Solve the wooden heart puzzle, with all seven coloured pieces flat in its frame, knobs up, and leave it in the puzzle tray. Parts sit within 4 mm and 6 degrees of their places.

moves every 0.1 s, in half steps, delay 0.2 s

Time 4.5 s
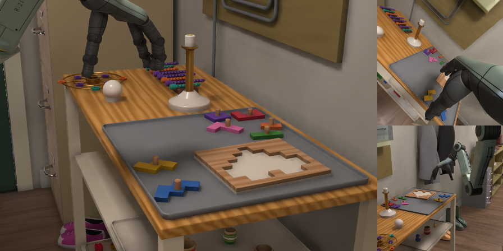C520 R467561515500600500582500557115t519487648i527625649m505626650r484626645e388561519

hold
Rm500498500
Ri497500500m500477498r500488501
Ri495500500m501448482r500451492
Ri493500499m502436455r502430465
Rm502454450r503441438
Rm502481465r504473445
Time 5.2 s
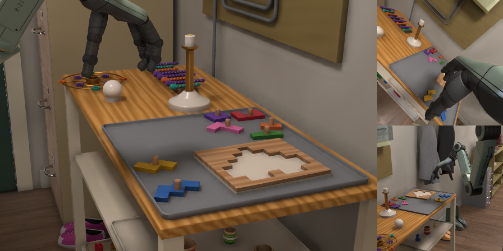C520 R468561515500600500582500557098t519487648i523624649m506585639r483591643e388561519

hold
Rm500498492r500500491
Ri500501500m500499494
Rt500503501i500497500
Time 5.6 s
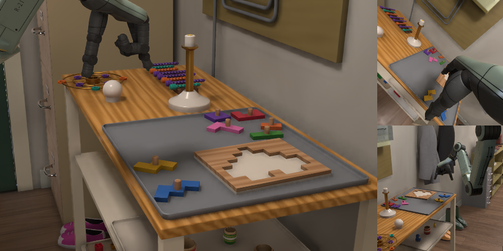C520 R468561515500600500582500557081t520487647i520621650m508553595r487548581e388561519

R502500500500504500500t500507501i500494500
R506502499500510500500t500510501i500491500
R512504498500518500500t500511500i500490500
R516506496500524500500t500510500i500490500
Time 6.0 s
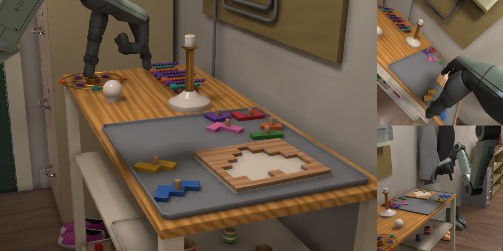C520 R468561515500600500583500555073t520492649i520615650m508552590r487548580e388561519

R518508495500528500500t500510500i500490500
R518510495500532500500t500510500i500490500
R519510495500532498500t500511500i500489500
R519508495498532498500t500511500i500489500
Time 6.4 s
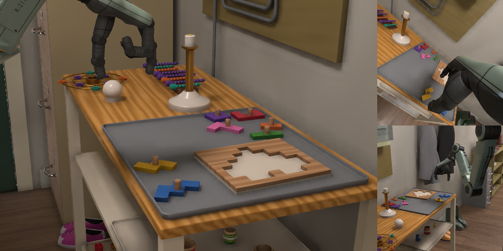C520 R472563514499600500592500538053t520505649i520603650m508552590r487548580e386562521

R519510495498532500500t500510500i500489500
R519510495500532500500t500510500i500489500
R520510497500532498500t499510500i500489500
R519510495500532498500t500510500i501490500
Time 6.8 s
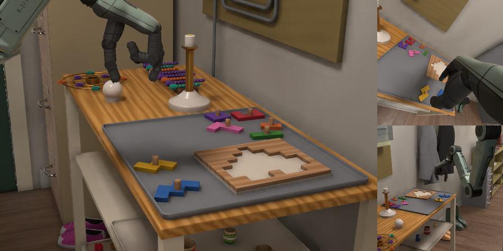C520 R476565512499600500599501514033t520518649i520589650m508552590r487548580e385563524

R519510495500530498500t500510500i500495500
R519510495498530500500t500506500i500499500
R519510495498532500500t501506498i501491498m500500499r500500499
R518510495500528498500t500501500i500498500m500501500r499500500
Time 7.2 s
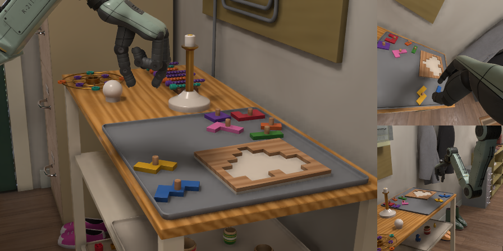C520 R480567511500600500599500489016t519530649i521579650m508552589r487548580e385563526

R512510498500520498500t500503500r500500501
R506510499500512500500t500506499i500496499m500500499r500500499
R502510500t501517496i502484495m500500496r500500496
R502510500t500500501i500502500m500500501r500501500
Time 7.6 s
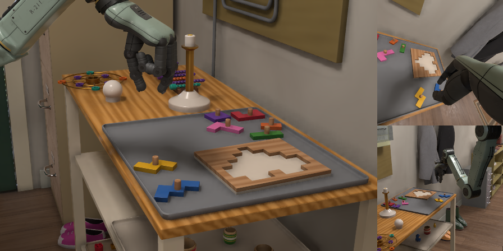C520 R484570511500600500596500471011t520534648i521576650m508553589r486548580e385563528

R500510500m500500502r500500502
R500510500t499492502
R500510500
R500510500
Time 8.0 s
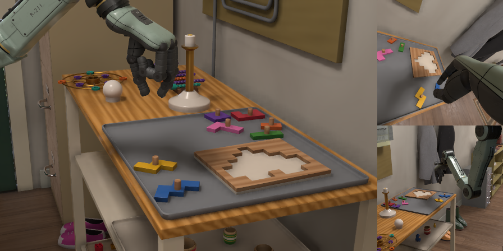C520 R484572510500600500595500470007t520537649i521575649m508553589r486549580e384563528

R500510500
R498510500
R498510500
R500508500
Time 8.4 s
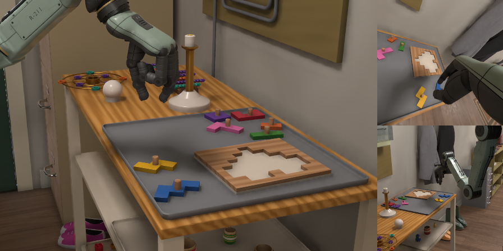C520 R484574510500600500595500470009t519536648i521577650m508553590r487548580e383564529

R500506500
hold
hold
R500500500
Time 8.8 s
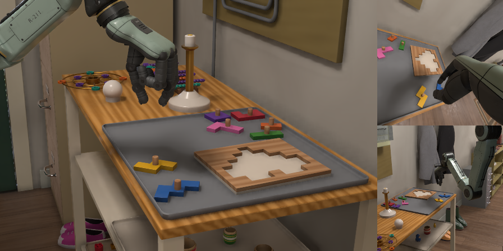C520 R484576510500600500595500470009t519536648i521577650m508553590r487548580e382564529

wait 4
R500502500
R500510500e502510500
R500524500e502524500
R500538500e500536500
R500548500e496542501
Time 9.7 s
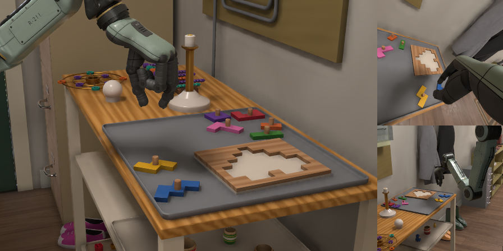C520 R484578510500600500595500470009t519536648i521577650m508553590r487548580e382565529

R500550500e496542501
R500542500e498540500
R500540500e500540500
R500538500e500540500
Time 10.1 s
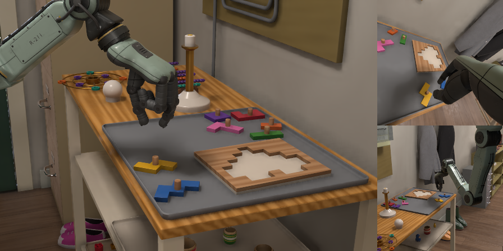C520 R484588510500600500595500470009t519536648i521577650m508553590r487548580e381574529

R500538500e500540500
R500536500e502540500
R500532502e506540499
R500520502e508530499
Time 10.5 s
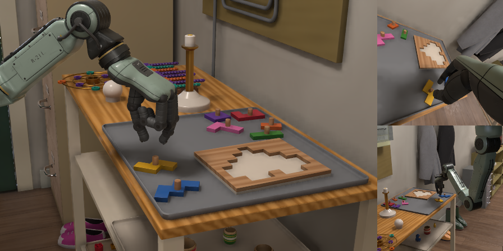C520 R484597510500600500595500470009t519536648i521577650m508553590r487548580e381583529

R500506500
hold
hold
hold
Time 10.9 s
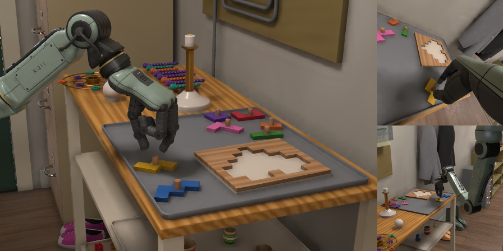C520 R484601510500600500595500470009t519536648i521577650m508553590r487548580e382589529

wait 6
R500502500
R502506500
R502514500
R502520500
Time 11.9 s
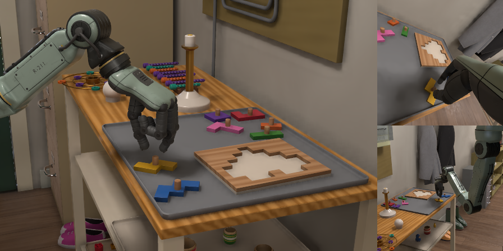C520 R484601510500600500595500470009t519536648i521577650m508553590r487548580e382589529

R502522502
R502520502t500502500
R500516500t500505500i500497500
R500508500
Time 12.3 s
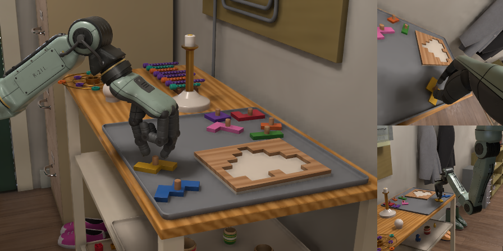C520 R485605510500600500595500470009t519536648i521577650m508553590r487548580e381589529

Rt500504500i500496500
Rt500504500i500496500
Rt500504500
Rt500504500i501496500
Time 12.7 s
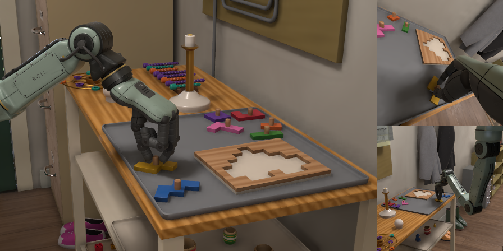C520 R485607511500600500595500470003t520541649i521574650m508553590r487548580e380589529

Rt500501499i500499499m500500499r500500499
R500502500m500500498r500500498
Rr500500497
Ri500499500m500500498
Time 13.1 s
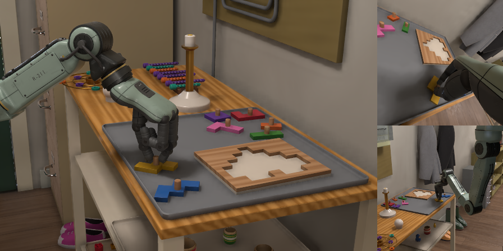C520 R485607511500600500595500470000t520543649i521572650m508553589r487548580e380589529

R500498500
R500494500
R500488500m500500499
R500474500
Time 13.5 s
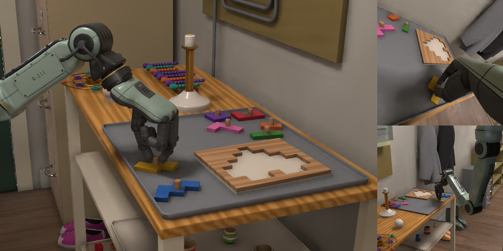C520 R485607511500600500595500470001t520542648i521572650m508553587r487548577e380590529

R504460501500502500500
R521458503500508500500
R544462508500516500500
R571476514500526502500
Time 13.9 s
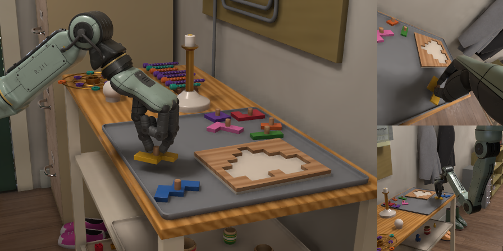C520 R486600511501600500595499468001t520542648i521572650m508553586r487548577e382589529

R593490516498534502500
R604498519498538500500
R604500521500540498500
R596498518500536498500
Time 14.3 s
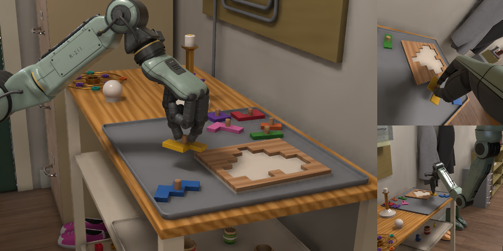C520 R503596514499600500586501449001t520542648i521572650m508553586r487548577e398583530

R589498515500532498500
R583500514500530498500
R573500513498528498500
R565500513498524498500
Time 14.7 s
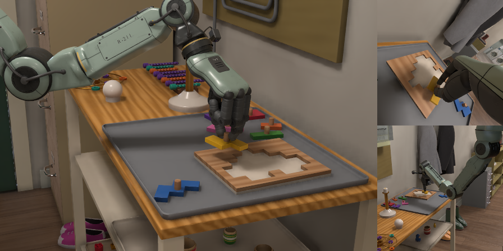C520 R524596517499600501569501428001t520542648i521572650m508553586r487548577e418571534

R560500511500522498500
R554500510500520498500
R548502509500518498500
R544502508500516498500
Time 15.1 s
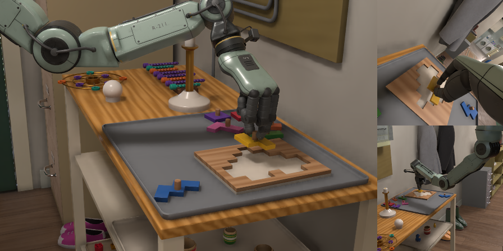C520 R538596520499600500554501416001t520542648i521572650m508553586r487548577e433557538

R529504506500510498500
R512506502500504498500
R504506499500502498500
R500504500
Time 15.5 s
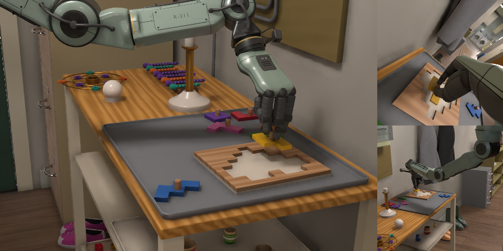C520 R546597522499600500546500411001t520542648i521572650m508553586r487548577e442543540

hold
hold
hold
hold
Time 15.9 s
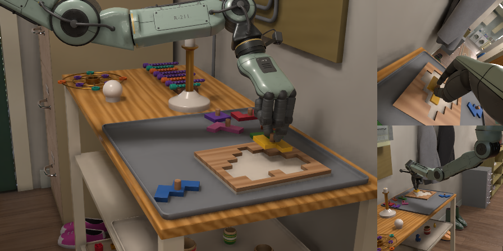C520 R546597522500600500545500411001t520542648i521572650m508553586r487548577e443543540

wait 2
R500500500500500498500
R500502502497498496500
R500506502495498495500
R500512502
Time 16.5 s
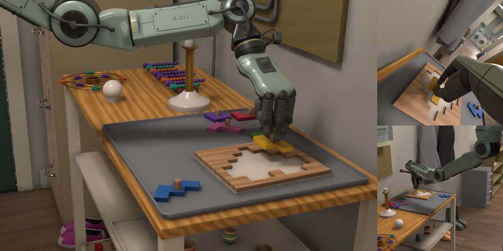C520 R546598521501600500545499411001t520542648i521572650m508553586r487548577e442543540

R500516500500500498500
R500518500500500498500
R500518500
R500512500
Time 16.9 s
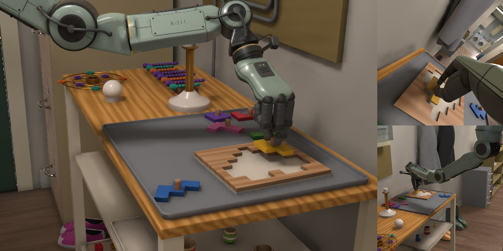C520 R546600522504600498546497411001t520542648i521572650m508553586r487548577e441546541

R500508500
R500510500
R500510500
R500506502
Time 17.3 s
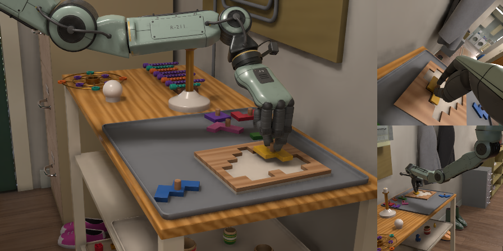C520 R546603522504600498546496411001t520542648i521572650m508553586r487548577e441546541

R501504504
R501504504500502500500
hold
R500502500
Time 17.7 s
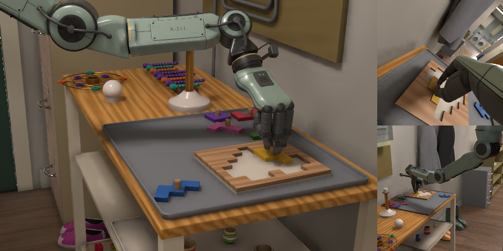C520 R547605522504600498546496411001t520542648i521572650m508553586r487548577e441546541

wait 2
Rt500501500
R500498500t500501500
Rt500499500i500501500
hold
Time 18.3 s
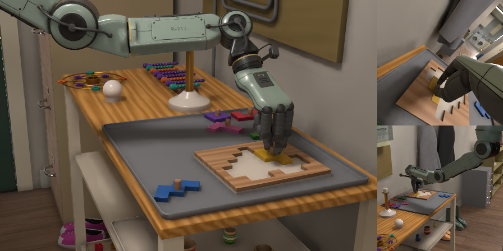C520 R547605522504600498545496411001t520542648i521572650m508553586r487548577e441545541

Rt500499500i500502500
Rt500498500
Rt500496500i499503500m500500501r500500501
R500496500t500496500m500500502r500500502
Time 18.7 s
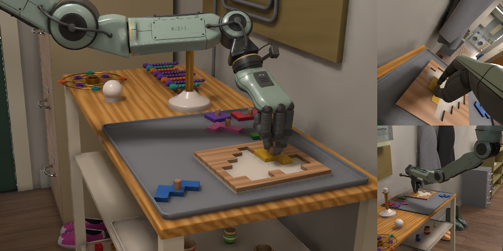C520 R547605522504600498545496411003t519541648i521573650m508553586r487548577e441545541

R500490500t500496500
R498480502i500502500m500500502
R497474507500498500500i500501500r500500501
R498478527500490502500
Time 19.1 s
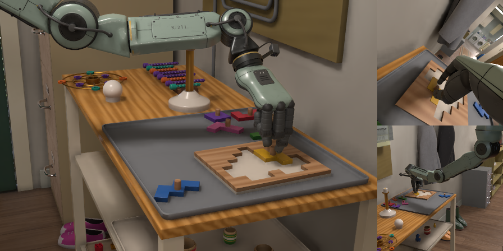C520 R547604522504600498545496411009t519536648i521576650m508553588r487548579e441545541

R497486549500484502500
R497492573500476502500
R494498592501470504500
R493500600501468504500
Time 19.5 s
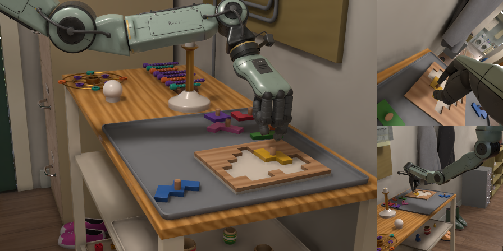C520 R546599530503600498553497415010t519536648i521576650m508553589r487548580e440547544

R495500602500466502500
R493500604502466502500
R493502604502466502500
R493500604502466502500
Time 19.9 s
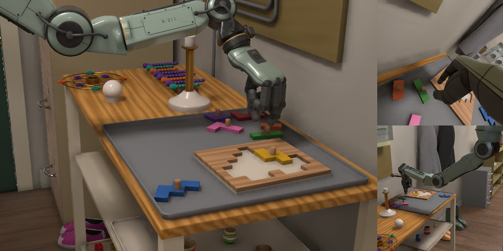C520 R545599553501600499573498432010t519536648i521576650m508553589r487548580e436551551

R493500602502466502500
R493498600502466500500
R494498596502468500500
R495500578500476500500
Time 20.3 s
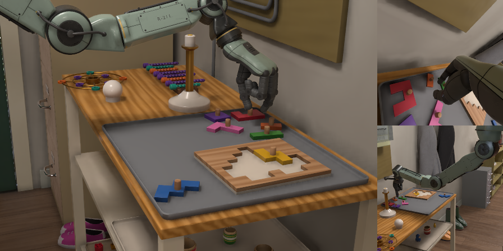C520 R543599576500600500588500453010t519536648i521576650m508553589r487548580e433552559

R496502553500482500500
R496508529502490500500
R500510510
R500508502
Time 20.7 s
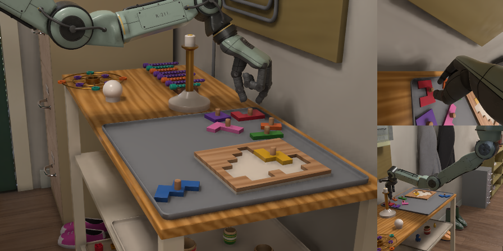C520 R542600591500600499595500469010t519536648i521576650m508553589r487548580e432550565

hold
hold
R500500498
hold
hold
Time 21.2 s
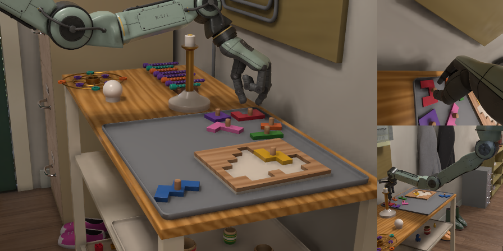C520 R542601592500600500595500469010t519536648i521576650m508553589r487548580e432550565

hold
R500502500
R500506500
R500512500500498500500
R498518498
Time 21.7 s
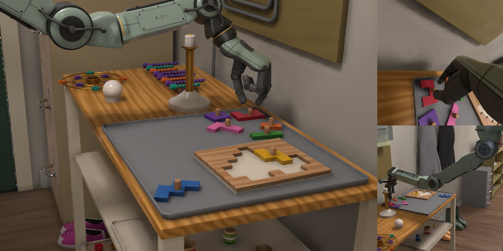C520 R542602592500600500595500469010t519536648i521576650m508553589r487548580e432550565

R498522498
R500520500t500501500i500499500
R500512500t500504500i500496500
R500506500
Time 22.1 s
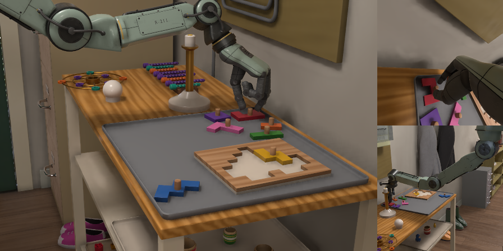C520 R542606591500600500595500470010t519536648i521576650m508553589r487548580e432551564

Ri500496500
Rt500503500i500496500
Ri500496500
Rt500503500i500495500
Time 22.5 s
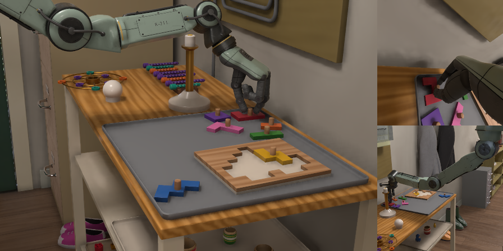C520 R542607592500600500595500470004t519540648i521572650m508553589r487548580e432551564

Rt500501500i500498500
Rt500502499i500498499m500499498r500500498
Rt501504499i501496499m500500497r500500497
Rm500500496r500500497
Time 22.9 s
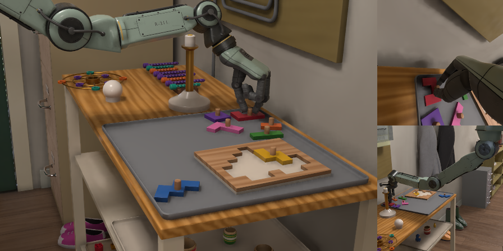C520 R542607592500600500595500470002t519540649i521570651m508553589r487548579e432551564

Rr500501497
R500496500
R500488500
R500472498
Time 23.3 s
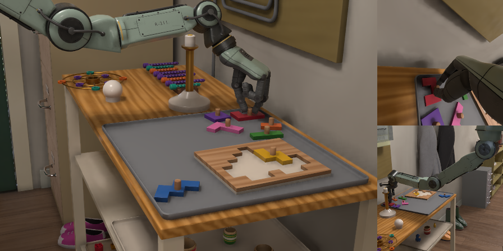C520 R542607592500600500595500470001t520541648i522569651m508553585r486549575e432551564

R499460496
R503458481
R506462461
R512476433
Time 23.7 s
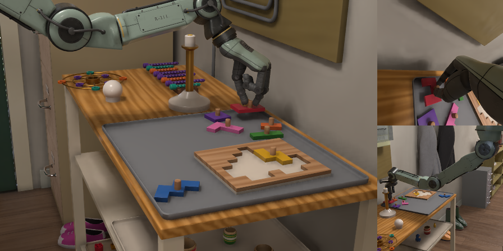C520 R542600591500600500595500470001t520541648i522569651m508553585r486549575e432551564

R517490412500498500500
R517498400
R517500396500498500500
R517500396500498500500
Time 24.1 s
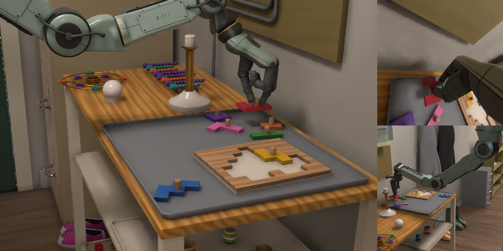C520 R545596575500600500596500471001t520541648i522569651m508553585r486549575e433553557

R517500398500498500500
R519498398
R519498398500498500500
R517500398
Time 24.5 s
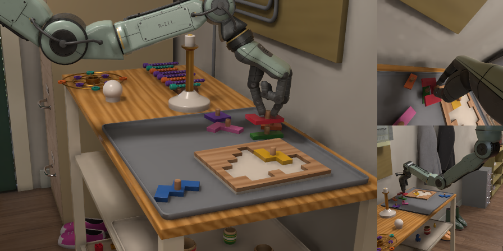C520 R549596552500600500596500472001t520541648i522569651m508553585r486549575e434554546

R517500398
R517500398498498500500
R516498403
R514500417500498498500
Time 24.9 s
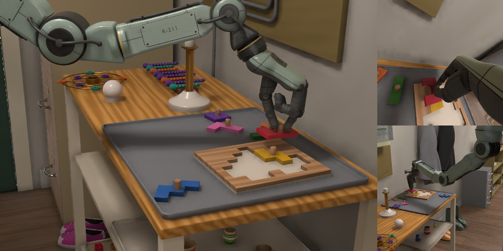C520 R553596529500600500596500474001t520541648i522569651m508553585r486549575e437552534

R511502438
R505506465
R502506486
R502504498
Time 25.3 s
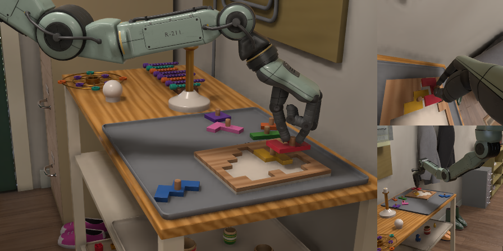C520 R556596512500600500597500475001t520541648i522569651m508553585r486549575e440547525

hold
R500502502
hold
hold
